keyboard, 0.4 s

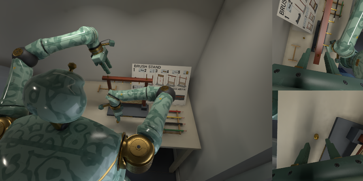R -114 824 504, 1 100 1, -44 0 90, 45. L -146 521 628, 34 94 -2, -6 1 -100, 40. Base. Camera 893, 1 74 67, 100 -2 0

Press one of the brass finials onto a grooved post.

R> f10 s1
